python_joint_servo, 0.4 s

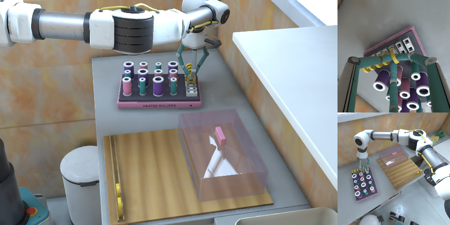R joints 90 56 -99 67 -78 70 22, 651 -369 926, 14 17 -98, -96 25 -10, 9, tips 0 -10 199, 10 6 200, -9 5 199. Torso joints 385. Base. Camera -328 -1226 1678, 58 57 -58, 71 -71 0
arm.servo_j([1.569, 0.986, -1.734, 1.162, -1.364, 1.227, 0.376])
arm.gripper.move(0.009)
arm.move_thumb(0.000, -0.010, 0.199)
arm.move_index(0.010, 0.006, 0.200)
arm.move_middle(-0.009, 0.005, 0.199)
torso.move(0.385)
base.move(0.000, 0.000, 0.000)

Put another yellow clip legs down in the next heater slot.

arm.servo_j([1.598, 0.874, -1.777, 1.067, -1.411, 1.325, 0.414])
arm.gripper.move(0.000)
arm.move_thumb(0.000, -0.007, 0.198)
arm.move_index(0.003, 0.001, 0.197)
arm.move_middle(-0.004, 0.005, 0.198)
